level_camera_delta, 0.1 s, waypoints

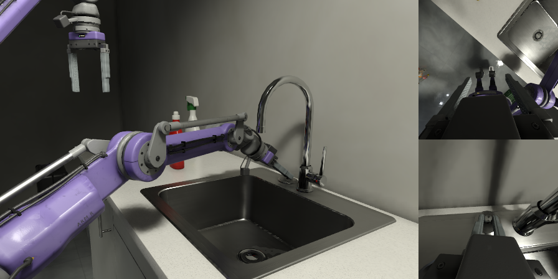R 271 326 1010, 74 61 28, 35 1 -94, 20. L -312 26 815, 0 100 0, 97 0 -25, 80. Camera 1263, 0 20 98, 100 0 0

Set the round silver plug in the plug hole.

R487488487499500500496 L500500500
